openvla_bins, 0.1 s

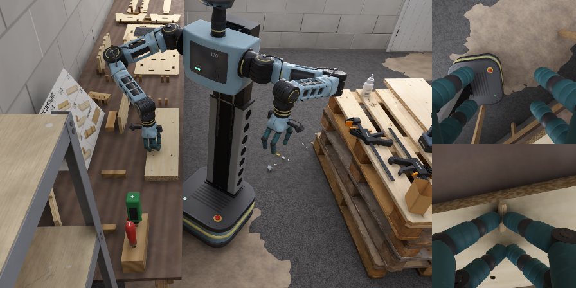R -278 16 1600, 7 77 63, 13 -64 76, 1, tips 18 -11 130, 19 7 130, -19 8 131, -19 -4 131. L 217 -1 1295, -5 76 65, -68 45 -58, 54, tips 19 35 131, 19 -35 131, -19 -35 131, -19 35 131. Base. Camera 1105, 5 -76 -65

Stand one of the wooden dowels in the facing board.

127 126 130 128 121 122 0 128 128 128 128 128 128 128 128 128 128 128 128 128 128 128 128 128 128 125 128 128 128 128 128 128 128 128 128 128 128 128 128 128 128
